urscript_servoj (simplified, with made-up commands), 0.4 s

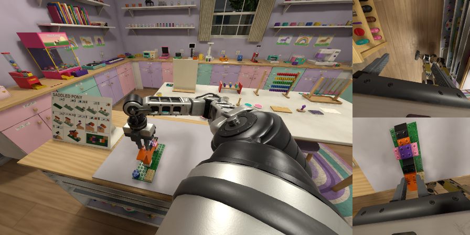R joints 46 61 -49 114 -108 98 114, 389 -290 154, 0 0 -100, -94 -35 0, 24. L joints -5 115 19 106 117 -95 23, 351 395 377, 0 0 -100, 0 -100 0, 110. Torso joints 431. Base. Head -58 36. Camera 86 -74 560, 43 -69 -59, -85 -53 0
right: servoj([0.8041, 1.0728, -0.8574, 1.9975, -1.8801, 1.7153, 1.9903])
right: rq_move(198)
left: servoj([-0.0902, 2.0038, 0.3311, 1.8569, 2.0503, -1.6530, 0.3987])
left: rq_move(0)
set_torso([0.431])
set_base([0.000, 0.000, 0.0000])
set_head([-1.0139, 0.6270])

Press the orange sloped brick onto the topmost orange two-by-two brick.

right: servoj([0.8035, 1.0730, -0.8576, 1.9878, -1.8780, 1.7134, 1.9812])
right: rq_move(254)
left: servoj([-0.0908, 2.0031, 0.3304, 1.8578, 2.0493, -1.6517, 0.3991])
set_base([0.000, 0.000, -0.0003])
set_head([-1.0118, 0.6271])
